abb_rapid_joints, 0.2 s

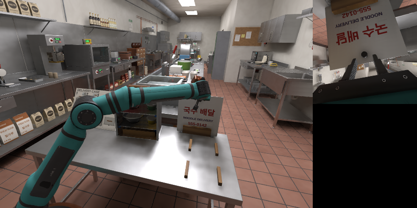R joints 68 29 61 55 61 -70, 578 -855 293, 84 -19 -50, 22 98 0, 46. Base. Camera -412 -630 634, 93 5 -36, 6 -100 1
MoveAbsJ [68.0,28.7,60.7,54.7,60.8,-70.3], vmax, fine, tool0;
g_MoveTo 45.9;
Set_base [0.0,0.0,0.0];

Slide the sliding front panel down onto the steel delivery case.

MoveAbsJ [67.1,30.0,59.7,54.3,60.1,-70.0], vmax, fine, tool0;
